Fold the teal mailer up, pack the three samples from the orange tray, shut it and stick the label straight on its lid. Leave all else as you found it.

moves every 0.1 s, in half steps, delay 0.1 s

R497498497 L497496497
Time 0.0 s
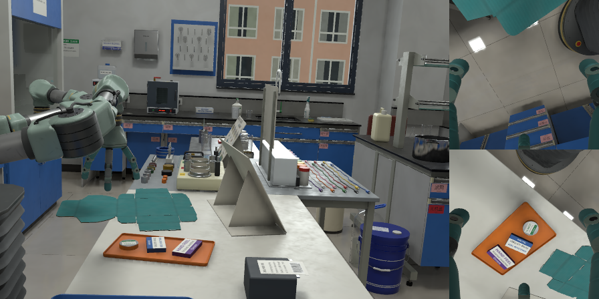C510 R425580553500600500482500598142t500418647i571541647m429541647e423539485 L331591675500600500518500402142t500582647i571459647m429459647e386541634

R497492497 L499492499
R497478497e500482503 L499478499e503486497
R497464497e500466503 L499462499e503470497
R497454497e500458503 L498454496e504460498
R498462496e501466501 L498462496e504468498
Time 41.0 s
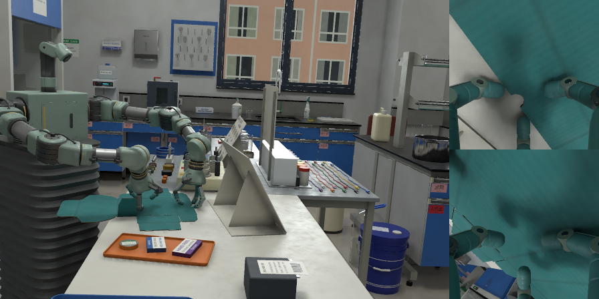C510 R428631670502584554413528459050t500466634i527516635m471517635e360575622 L472636681489599497403489479051t500534635i529482635m472483635e444558740

Lm497500501
L493506499
Ri531510503 Lm497501501
Lm497502501
Li502503501
Lm496503501
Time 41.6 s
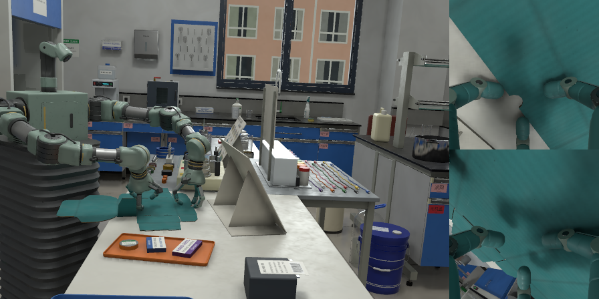C510 R428631670502584554413528459051t500466634i528517635m471517635e360575622 L472636681489599497403489479052t500534635i529482635m472482635e444558740

L493506499
L491506497i502504501
Ri531509503 L489506497
Lm495504502
Li502505501
hold
Lm495505501
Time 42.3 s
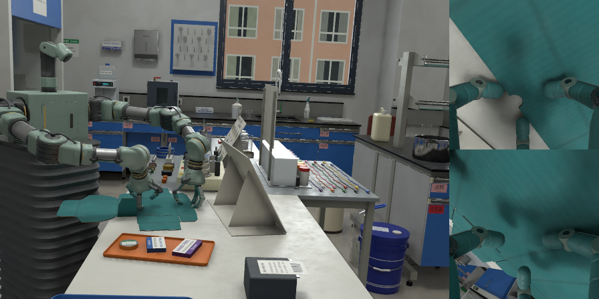C510 R428631670502584554413528460051t500466634i528517635m471517635e360575622 L472636681490599497403489479052t500534635i529481635m472481635e444557741

L487508496i502506500
Lm494505501
hold
Ri531508503 Li502507500m494506501
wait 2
L487504496m494507501
L487500496i503508500
L486494497
Ri532508504 L486490497m494507500
L486486495i502509499m495508500
R494536500 L484482493i501509498m496508499
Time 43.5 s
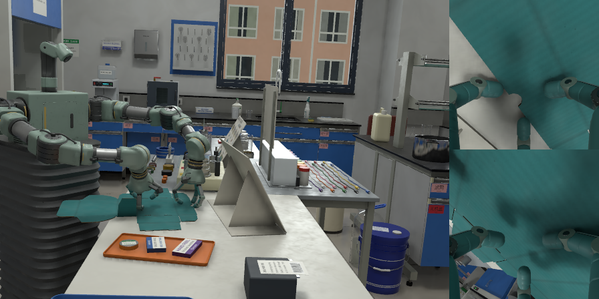C510 R428631670501584554413527460051t500466634i528517635m471517635e359575622 L472635681490599498403489479054t500534635i530481636m469481636e444557741

Ri532507503 L483480492
L481476493i501510498m498509499
L477474492i501510497m499509498
L474472492i500510497m500509498
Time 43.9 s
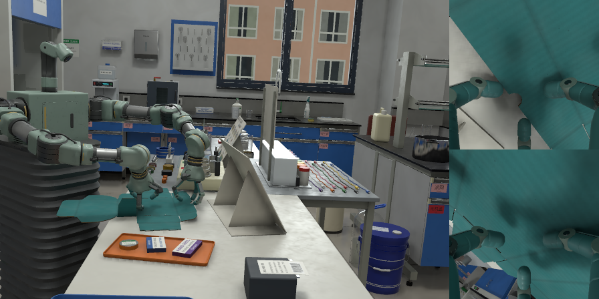C510 R428631670501584554413527460051t500466634i528517636m471517635e359575621 L471631681490599498403489479055t500534635i530481636m467482636e445554742

L470470491m501510498
Ri531506503 L469470489i500511497
L464470488m502510498
L464474488500502506500i499511498m503510498
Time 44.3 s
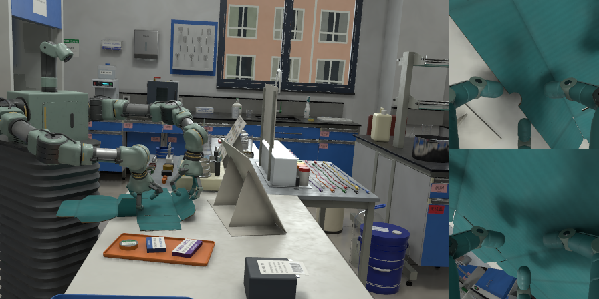C510 R428631670501584554413527460051t500466634i528517636m471517635e359575621 L469626681490599497403490479055t500534635i531483634m467482635e445551743

L489486492
Ri531505503 L517502497500502508500m504509498
L541530503i499496501m503503499
L543554505i499492502m502494501
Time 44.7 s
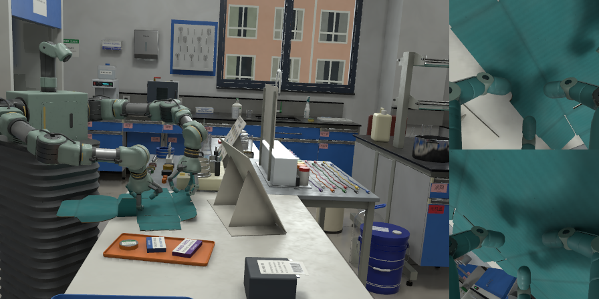C510 R428631670502584555413528460051t500466634i529515636m471517635e359575622 L468624680487599498403487480048t500534635i530492633m470491633e445550742

Ri530507503 L527570504501500501500i500492502m501493501
L508568500i500495501m500494501
L487544496500500506500
Ri529507503 L470522494497500511500
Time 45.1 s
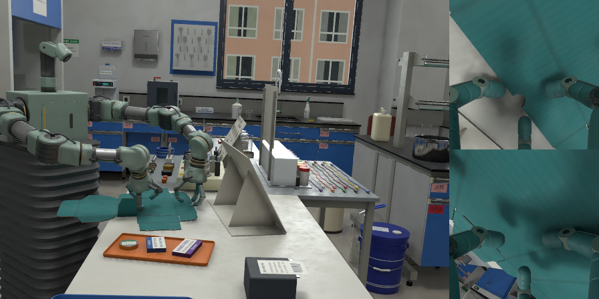C510 R428631670502584554413528460051t500466634i529516636m471517635e359575622 L472635681486599498403486480051t500534635i529484635m471484634e443557738

L463504492496500516500
L462496494498500517500
L467480496i502501502m498501501
L469462501500500506500
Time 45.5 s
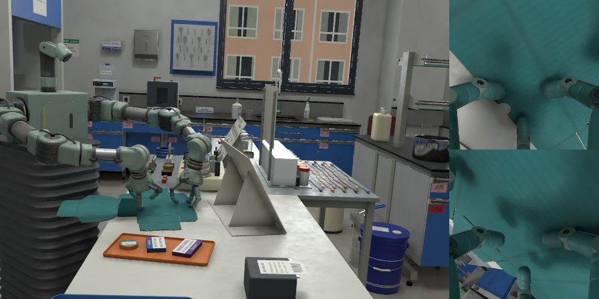C510 R428631670502584554413528460051t500466634i529516636m471517635e360575622 L466634679477597496405477480051t500534635i529483634m471483634e444558739

Ri529507503 L462452508501500496500i502500501
L452454518503500489500
L444466524503500486500i500500499
L437478525503500486500
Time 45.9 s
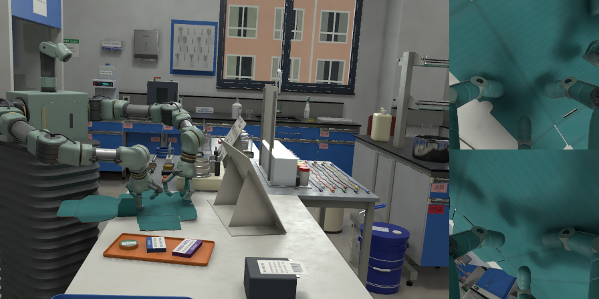C510 R428631670502584554413528460051t500466634i529516636m471517635e360575622 L459627681481598497404481480052t500534635i530483635m470484635e445553745

Ri528507503 L434490523501500496500m500499500
L434500517500500506500t500499499i499500500m501500500
L445510508497500514500i499500499m501500499
L455516501498500517500t500496498i496502498m503502498
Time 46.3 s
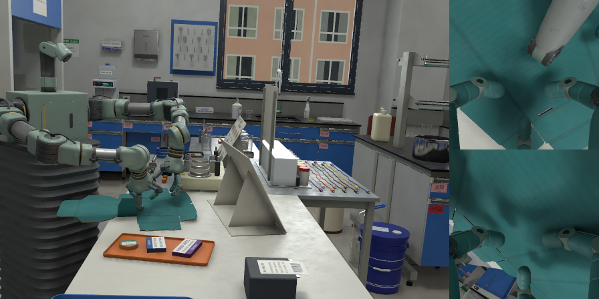C510 R428631670502584554413528460051t500466634i529516636m471517635e360575622 L447626685483598497404482480051t500533634i529483634m471483635e446550753

L469520495497500514500t500496499i494503498m506503498
L477520495499500513500t500498499i497501499m503501499
L486516495t500496498i493504496m507504496
L497504497t500494497i491505494m509505494
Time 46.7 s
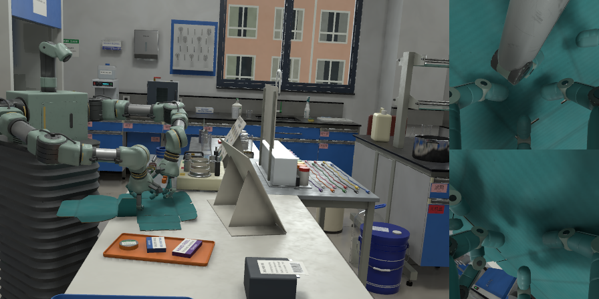C510 R428631670502584554413528460051t500466634i529516636m471517635e360575622 L442629685476597496405475480043t500530633i525485633m475485633e447553754

L516480501500500494500t500496498i494504497m506504497
L534454505503500486500t500503502i503498503m497498503
L547422503504500482500t500507503i510494506m490494506
Ri527507504 L547408500505500483500t500507502i510494505m490494505
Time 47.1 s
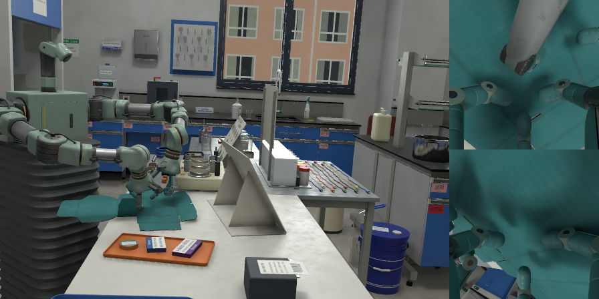C510 R428631670502584554413528460051t500466634i529516636m471517635e360575622 L445625685480598496404479480034t500528632i521488631m479488631e447551754

L532426498t500504502
Lt500502502
Ri527507503 L507490498501500499500
hold
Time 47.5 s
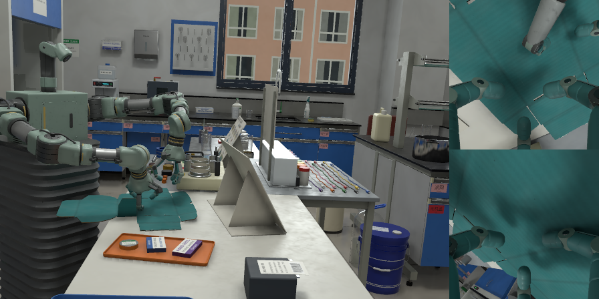C510 R428631670502584554413528460051t500466634i528516636m471517635e360575622 L450614685485599498403485479051t500533635i529483634m471483634e446542754

hold
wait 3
L504502498
hold
hold
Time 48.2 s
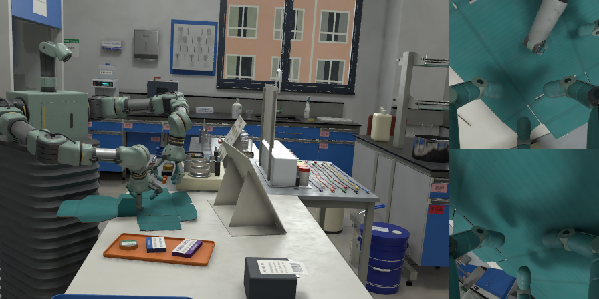C510 R428631670502584554413528460051t500466634i528516636m471517635e360575622 L451614685486599498403486480051t500534635i529483634m471483634e446542753

hold
L534526494499500501500
L565552487499500504500
L592572483497498506500
L594576483497498506500
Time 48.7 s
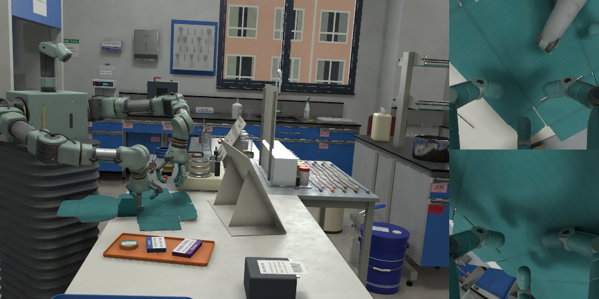C510 R428631670502584554413528460051t500466634i528516636m471517635e360575622 L455617684485599498403485480051t500534635i529483634m471483634e446545752

Ri528506503 L592572485497498506500
L579564487
L552552489
L523540494
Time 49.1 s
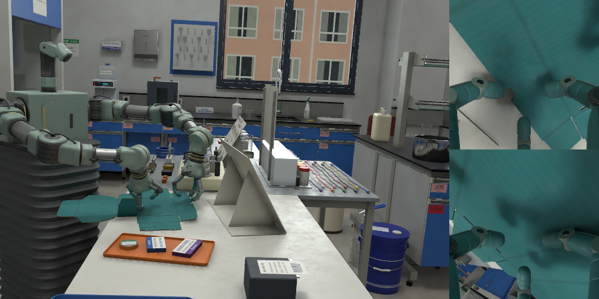C510 R428631670502584554413528460051t500466634i528516636m471517635e360575622 L471630682481598496404480479051t500534635i529483634m471483634e444555740

L503530497
L499520499
L497512500
L496506499t500500499
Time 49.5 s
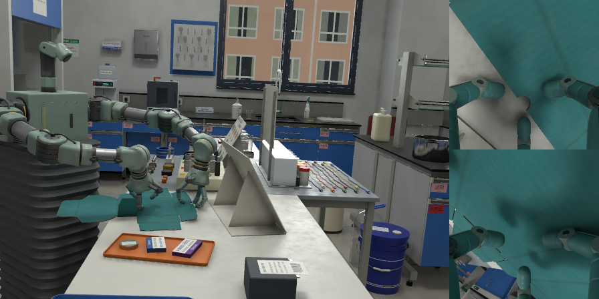C510 R428631670502584554413528460051t500466634i528516636m471517635e360575622 L474636681481598496404481479051t500534635i529483634m471483634e443560737

hold
Lt500500499i501500501m499500501
Lt500501500
Lm499500502
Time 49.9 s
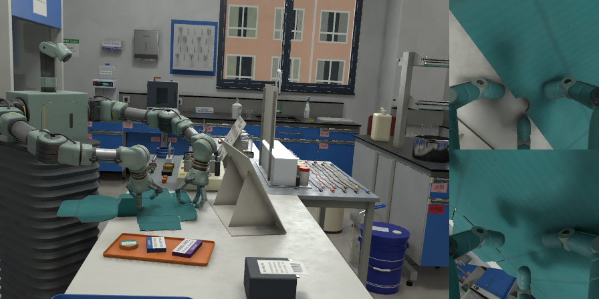C510 R428631670502584554413528460051t500466634i528516636m471517635e360575622 L473636681482598496404481479050t500533634i529483634m471483634e443560737

hold
Lt500500501i502500502
L496506499
L494506497m498500502
L491506497
L493506499500500503500
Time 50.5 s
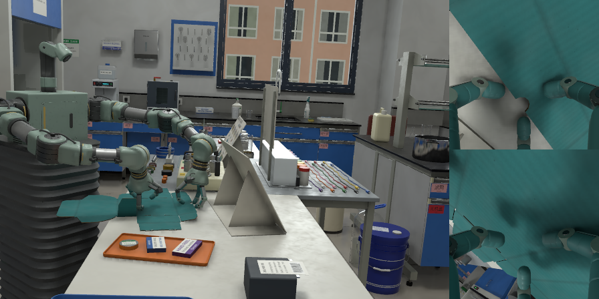C510 R428631670502584554413528460051t500466634i528516636m471517635e360575622 L473636681482598496404481479051t500534635i529483635m471483634e443560737

hold
L494508497
L493508499
Lm498500502
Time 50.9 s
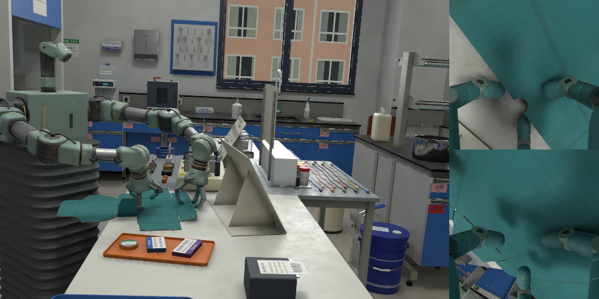C510 R428631670502584554413528460051t500466634i528516636m471517635e360575622 L472636681482598496404481479051t500534635i529483635m471483635e443560737

hold
L496508499m497500502
Li502501502
hold
Li502501501
Li503500501
L494508500
L493508499
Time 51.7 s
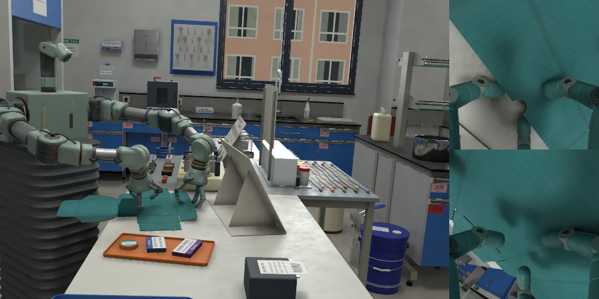C510 R428631670502584554413528460051t500466634i528516636m471517635e360575622 L472635681482598496404481479051t500534635i529483635m471483635e443559738

L493508499
L493508499
Ri527507503 L493508499m497500501
hold
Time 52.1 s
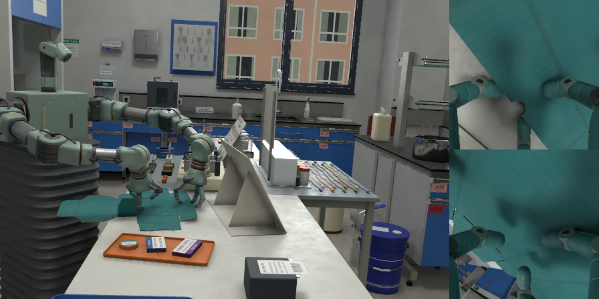C510 R428631670502584554413528460051t500466634i528516636m471517635e360575622 L471635681482598496404481479052t500534635i530483635m471483635e443559738

hold
L493508499i501500501
hold
hold
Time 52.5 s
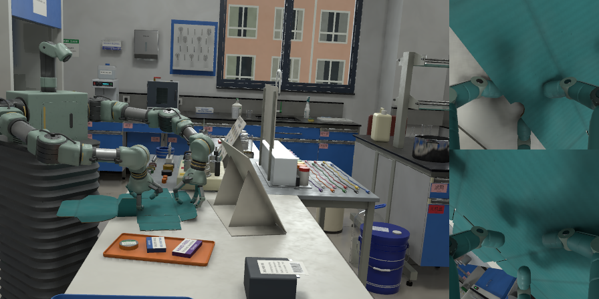C510 R428631670502584554413528460051t500466634i528516636m471517635e360575622 L471635680482598495404481479052t500534635i530483635m470483635e443559738

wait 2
Li501501501
L493508499
Lm498501502
L493508499
hold
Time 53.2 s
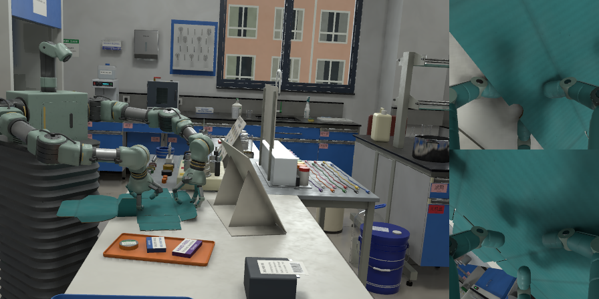C510 R428631670502584554413528460051t500466634i528516636m471517635e360575622 L471635680482598496404481479052t500534635i530483635m470483635e444559738

L493508499
Lm499501501
L493508499
Li500501500
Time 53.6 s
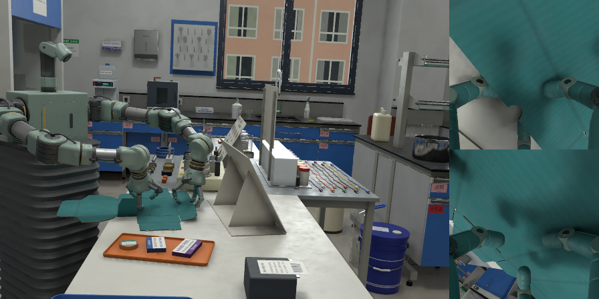C510 R428631670502584554413528460051t500466634i528516636m471517635e360575622 L470635680482598496404481479052t500534635i530483635m470483635e444559739

hold
Ri528507503 Li500502500
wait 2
L496502499
L496498499
L493492499i500501501m499501502
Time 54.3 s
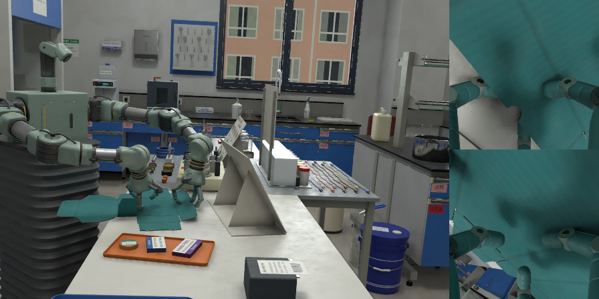C510 R428631670502584554413528460051t500466634i528516636m471517635e360575622 L470635680481598496404481479052t500534635i530484635m470483635e444559739

L493484499
L493478499
L493476499i499501500m501501500
L490474496m501501499
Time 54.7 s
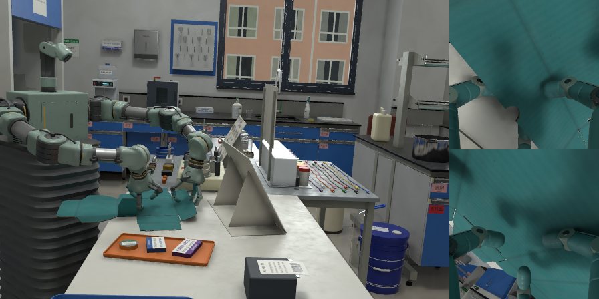C510 R428631670502584554413528460051t500466634i528516636m471517635e360575622 L468633680481598496404480479052t500534635i530483636m470483637e444557740

L487472496i499501499
L483470495
L479468493m501500499
L472468492i499501499
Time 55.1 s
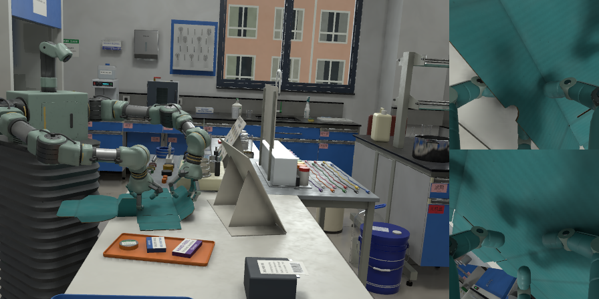C510 R428631670502584554413528460051t500466634i528516636m471517635e359575622 L466629680481598496404480479052t500534635i530483636m470483636e444555741

L473468493i498501498m501501498
L506472500500500497500
L544482509503500494500i498503498m501503498
L563514513504500490500
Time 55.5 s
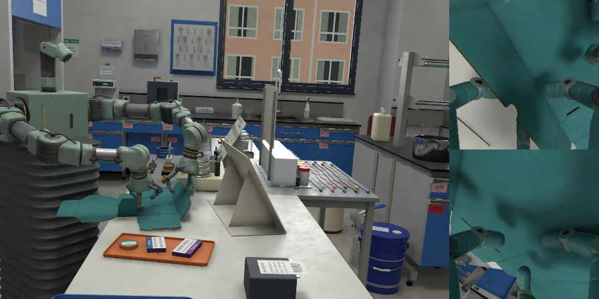C510 R428631670502584554413528460051t500466634i528516635m471517635e359575622 L465624679482598496404481479052t500534635i529482635m470482635e445551743

L558542512504500490500i499503499
L537546508503500491500i500501500
L518528504i501499501m500499501
hold
